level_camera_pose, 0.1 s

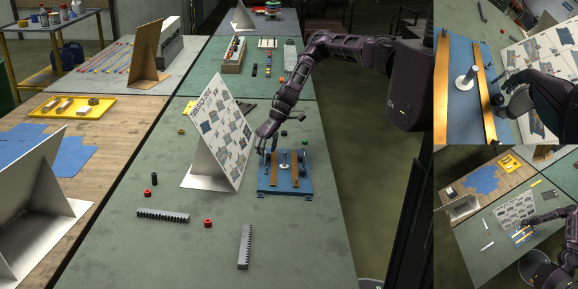R 167 686 1256, -1 100 2, -80 0 -60, 37, tips 13 15 105, 20 64 106, 5 64 105, -8 35 54, -18 32 50. Base. Camera 739, -1 46 89, 100 2 0
R542672564499600502420500440037t500500500i500500500m500500500r500500500l500500500 B500500500

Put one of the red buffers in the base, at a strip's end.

R542663564499600501420500440037r500499500
